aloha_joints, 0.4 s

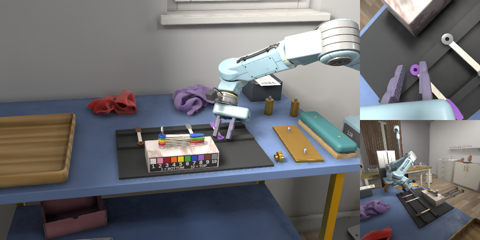R joints -29 66 -62 97 -47 -98 -95, 670 33 33, 36 53 -77, 83 -55 0, 29. Torso joints 439. Camera 960 1059 547, -16 -90 -41, -99 17 1
[-0.502, 1.149, -1.080, 1.687, -0.824, -1.702, -1.651, 0.40, 0.439]

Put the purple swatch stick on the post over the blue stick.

[-0.502, 1.149, -1.080, 1.688, -0.824, -1.703, -1.652, 0.19, 0.439]
